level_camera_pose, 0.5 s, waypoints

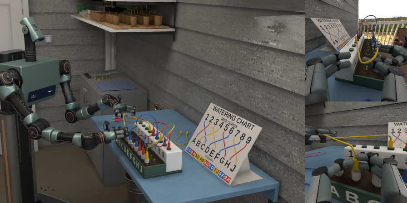R -130 731 1936, 77 -6 64, 63 -6 -77, 5, tips 0 -13 129, 12 8 130, -12 11 130. L -114 687 2050, 58 12 -81, -81 9 -57, 22, tips 0 20 129, 12 -19 130, -12 -19 130. Base. Camera 842, 1 28 96, 100 -2 0
R468683734577494564563494423005t500500500i500500500m500500500 L471672762558512419419509443022t500500500i500500500m500500500 B500500500

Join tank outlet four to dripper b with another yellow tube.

R467687734577493564563495423000t500513492i500491495m500489494 L471672763558512419418509443019t500496497i500499500
